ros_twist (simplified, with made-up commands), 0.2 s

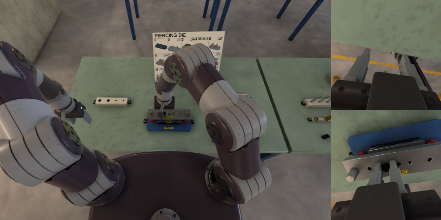R 409 1 977, -1 1 -100, -2 -100 -1, 18. L 330 380 1054, -1 0 -100, 0 -100 0, 63. Base. Head -1 61. Camera 8 0 1730, 48 -1 -88, -1 -100 0

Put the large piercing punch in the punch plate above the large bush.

right_twist: {linear: {x: -0.001, y: -0.002, z: -0.007}, angular: {x: 0.00, y: 0.00, z: 0.00}}
right_gripper: {position: 0.000}
left_twist: {linear: {x: 0.000, y: 0.000, z: 0.000}, angular: {x: 0.00, y: 0.00, z: 0.00}}
left_gripper: {position: 0.063}
cmd_vel: {linear: {x: 0.000, y: 0.000}, angular: {z: 0.00}}
head: {pan: 0.00, tilt: 0.00}
